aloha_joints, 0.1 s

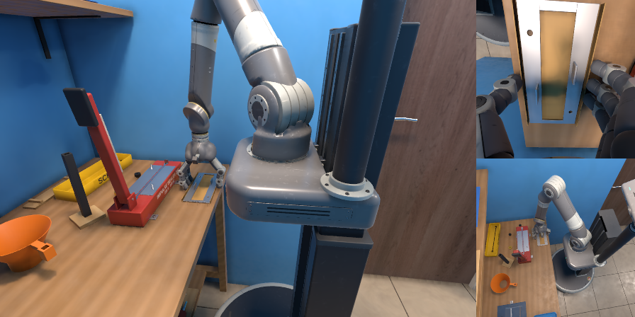R joints 50 33 7 137 -21 11 -28, 323 -240 23, 2 0 -100, 100 -1 2, 99, tips 0 -63 176, 30 59 178, 0 59 178, -30 60 179. Torso joints 811. Base. Camera 85 561 511, 11 -90 -43, -99 -12 -1
[0.866, 0.580, 0.123, 2.387, -0.362, 0.200, -0.495, 0.65, 0.000, -0.063, 0.176, 0.030, 0.059, 0.178, 0.000, 0.059, 0.178, -0.030, 0.060, 0.179, 0.811, 0.000, 0.000, 0.000]

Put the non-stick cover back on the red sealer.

[0.873, 0.569, 0.130, 2.391, -0.362, 0.207, -0.500, 0.55, 0.000, -0.046, 0.175, 0.030, 0.049, 0.178, 0.000, 0.048, 0.178, -0.030, 0.050, 0.178, 0.811, 0.000, 0.000, 0.000]
